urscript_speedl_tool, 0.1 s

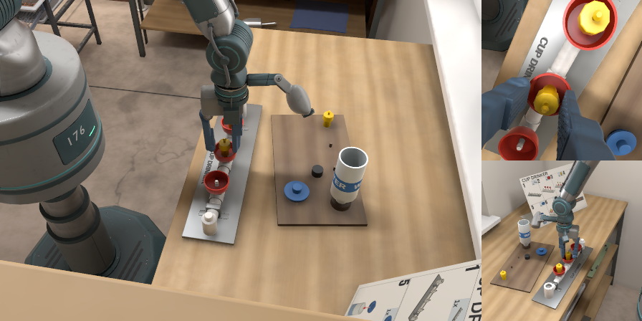R -19 702 669, 0 100 -1, 100 0 4, 37. Base. Camera 795, 0 75 66, 100 0 0

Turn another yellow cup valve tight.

speedl(in_tool([0.033, -0.005, 0.001, -0.01, -0.02, -2.15]), a=5)
rq_move(152)
set_base([0.000, 0.000, 0.00])
